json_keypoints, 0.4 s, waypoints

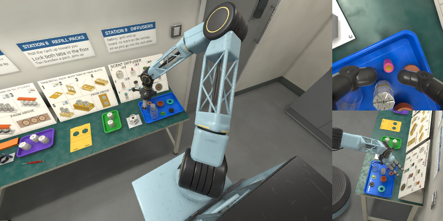R 676 -28 61, 14 15 -98, 84 -55 4, 28, tips 0 -27 158, 30 122 159, 0 24 160, -30 122 159. Camera 6 166 845, 54 -30 -79, -49 -87 0
{"arm": {"points": [659.7, -46.1, 178.3, 656.2, -15.3, 59.9, 696.6, -41.6, 61.7], "thumb": [0.0, -27.3, 158.0], "index": [30.3, 122.1, 159.3], "middle": [0.0, 24.2, 159.8], "ring": [-30.3, 122.1, 159.3]}}

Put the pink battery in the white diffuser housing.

{"arm": {"points": [663.6, -46.2, 173.1, 660.6, -15.4, 54.6, 701.3, -41.9, 56.7], "thumb": [0.0, -26.6, 158.3], "index": [30.3, 125.9, 155.5], "middle": [0.0, 23.6, 160.1], "ring": [-30.3, 125.9, 155.5]}}
